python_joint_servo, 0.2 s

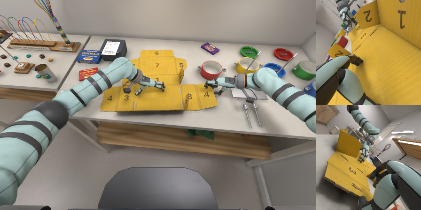R joints 40 58 -43 74 152 -63 -70, 520 -246 36, 12 43 -90, 25 86 44, 28, tips 12 11 91, 13 66 91, 6 37 62. L joints 55 27 -48 71 97 -71 -24, 534 38 -1, 1 0 -100, -19 98 0, 81, tips 13 28 92, 16 -106 92, 3 -109 90. Torso joints 259. Base. Head 0 52. Camera 119 -3 552, 53 0 -85, 0 -100 0
right.servo_j([0.702, 1.008, -0.758, 1.283, 2.651, -1.107, -1.225])
right.gripper.move(0.028)
right.move_thumb(0.012, 0.011, 0.091)
right.move_index(0.013, 0.066, 0.091)
right.move_middle(0.006, 0.037, 0.062)
left.servo_j([0.965, 0.477, -0.832, 1.232, 1.689, -1.232, -0.412])
left.gripper.move(0.081)
left.move_thumb(0.013, 0.028, 0.092)
left.move_index(0.016, -0.106, 0.092)
left.move_middle(0.003, -0.109, 0.090)
torso.move(0.259)
base.move(0.000, 0.000, 0.000)
head.move(0.001, 0.906)

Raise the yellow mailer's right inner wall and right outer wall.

right.servo_j([0.657, 0.965, -0.643, 1.333, 2.608, -1.118, -1.171])
right.gripper.move(0.024)
right.move_thumb(0.014, 0.014, 0.090)
left.servo_j([0.967, 0.463, -0.842, 1.202, 1.686, -1.236, -0.425])
left.move_thumb(0.013, 0.021, 0.097)
left.move_index(0.017, -0.101, 0.095)
left.move_middle(0.004, -0.106, 0.092)
torso.move(0.258)
